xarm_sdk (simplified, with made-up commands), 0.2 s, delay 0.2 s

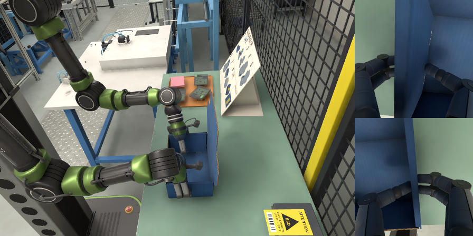R 534 -160 46, 21 -1 -98, 0 -100 1, 3, tips 0 -9 127, 12 12 130, -12 12 131. L 537 64 13, 20 3 -98, -1 -100 -3, 34, tips 0 26 130, 12 -25 130, -12 -25 131. Base. Camera 577 -667 788, -7 77 -64, 100 0 -10
right.set_servo_cartesian([533.9, -159.6, 46.3, 179.7, -11.9, -0.2])
right.set_gripper_position(23)
right.move_thumb(0.0, -8.5, 126.8)
right.move_index(11.5, 12.1, 130.5)
right.move_middle(-11.5, 11.9, 131.2)
left.set_servo_cartesian([537.2, 63.7, 13.3, -178.1, -11.8, -0.7])
left.set_gripper_position(229)
left.move_thumb(0.0, 26.2, 130.0)
left.move_index(11.5, -24.9, 130.3)
left.move_middle(-11.5, -24.7, 130.7)
base.move(0.0, 0.0, 0.0)

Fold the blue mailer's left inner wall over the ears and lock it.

right.set_servo_cartesian([534.1, -159.7, 46.2, 180.1, -12.0, -0.2])
right.set_gripper_position(0)
right.move_thumb(0.0, 6.5, 114.8)
right.move_index(11.5, -1.9, 123.4)
right.move_middle(-11.5, -4.6, 122.0)
left.set_servo_cartesian([537.5, 68.6, 11.4, -181.9, -12.0, -0.7])
left.set_gripper_position(164)
left.move_thumb(0.0, 19.9, 127.1)
left.move_index(11.5, -18.5, 129.4)
left.move_middle(-11.5, -18.3, 129.8)
base.move(-0.1, 0.0, 0.0)
